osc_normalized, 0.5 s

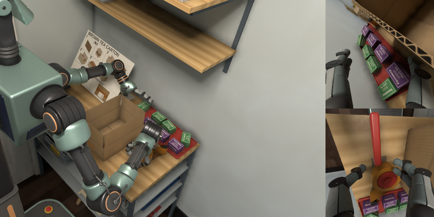R 386 -302 92, 1 23 -97, 5 97 24, 62, tips 0 -40 145, 12 39 146, -12 39 147. L 623 -95 124, 2 -77 -64, -52 54 -66, 126, tips 0 75 145, 12 -74 147, -12 -74 147. Base. Camera -304 -795 1178, 64 38 -67, 62 -76 16

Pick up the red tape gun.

[-0.012, 0.041, -0.305, -0.329, 0.014, 0.006, 0.51, 0.000, 0.083, -0.005, 0.000, -0.073, -0.004, 0.000, -0.070, -0.004, 0.000, 0.003, 0.000, 0.000, 0.000, 0.000, -1.00, 0.000, 0.000, 0.000, 0.000, 0.000, 0.000, 0.000, 0.000, 0.000, 0.000, 0.000, 0.000]
